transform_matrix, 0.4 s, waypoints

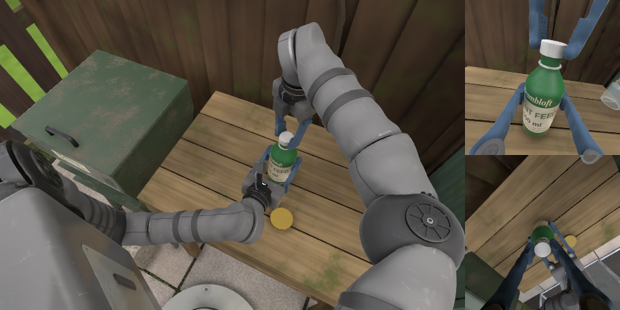R 532 185 203, 0 0 -100, -9 -100 0, 34. L 535 187 99, 89 37 -26, 38 -92 0, 69. Camera 187 -78 781, 30 45 -84, 78 -62 -5
right matrix: 0.996 -0.088 -0.002 0.532 -0.088 -0.996 0.002 0.185 -0.002 -0.002 -1.000 0.203; gripper: 0.034
left matrix: 0.238 0.381 0.893 0.535 0.099 -0.925 0.368 0.187 0.966 0.001 -0.258 0.099; gripper: 0.069

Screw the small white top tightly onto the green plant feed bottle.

right matrix: 0.996 -0.086 0.000 0.532 -0.086 -0.996 0.003 0.185 0.000 -0.003 -1.000 0.191; gripper: 0.021
left matrix: 0.239 0.381 0.893 0.535 0.099 -0.925 0.368 0.187 0.966 0.000 -0.259 0.099; gripper: 0.059
